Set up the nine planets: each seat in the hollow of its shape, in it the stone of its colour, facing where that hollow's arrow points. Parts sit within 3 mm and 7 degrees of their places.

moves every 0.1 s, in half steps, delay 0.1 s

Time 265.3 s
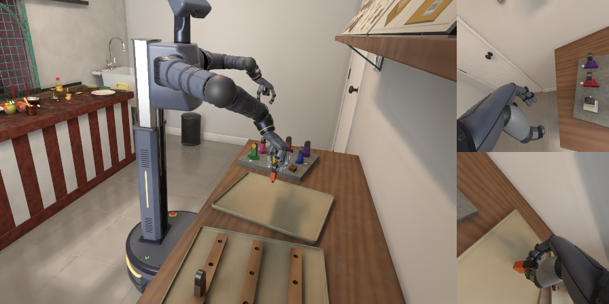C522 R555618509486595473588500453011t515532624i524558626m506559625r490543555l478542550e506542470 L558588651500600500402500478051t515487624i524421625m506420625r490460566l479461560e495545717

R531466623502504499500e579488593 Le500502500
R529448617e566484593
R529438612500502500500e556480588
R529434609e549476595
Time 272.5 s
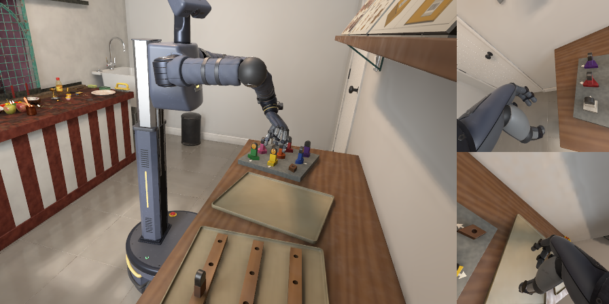C522 R556608533477594477570500429057t515500625i520597626m505545594r490540566l479539559e523530493 L558588651500600500402500478051t515487624i524421625m506420625r490460566l479461560e495545717

Rt500496499m500499494
Rm500500496
R499500496500502500500t500503501i499496501m500501497
R495500486t500512501i499488501
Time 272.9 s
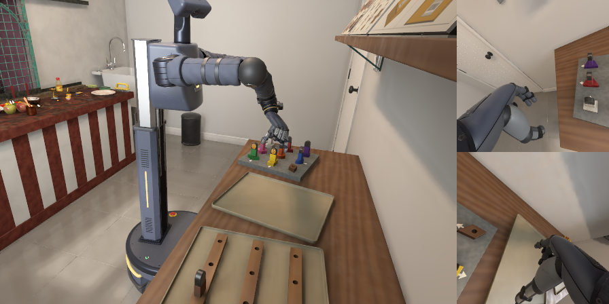C522 R556608533477594477570500429071t515488623i516605624m506543576r490540566l479539559e523530493 L558588651500600500402500478051t515487624i524421625m506420625r490460566l479461560e495545717

R489500474500504500500i500488501
R481498450498506501500t500512500i500490499
R472500427500508503500t500511500i500491500e466488446
R465500410500512503500t500513500i500489500
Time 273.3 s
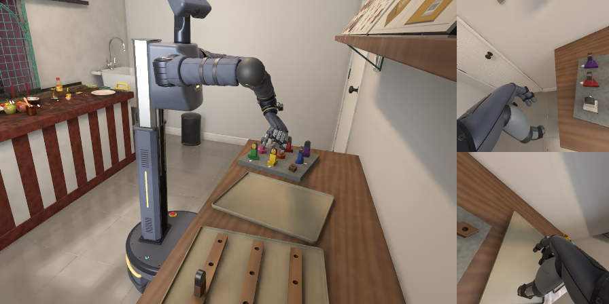C522 R553608527476594477568500427052t515500624i515591626m506544574r490540566l479539559e520530488 L558588651500600500402500478051t515487624i524421625m506420625r490460566l479461560e495545717

R462498402498514501500t500504500i500496500
R461500400498512501500t500509500i500492500m500500498r500500499l500500499
R461500400498512501500t500504500i500497500m500500501r500500501l501500500e434492432
R461500400498514504500m500500501e430492437
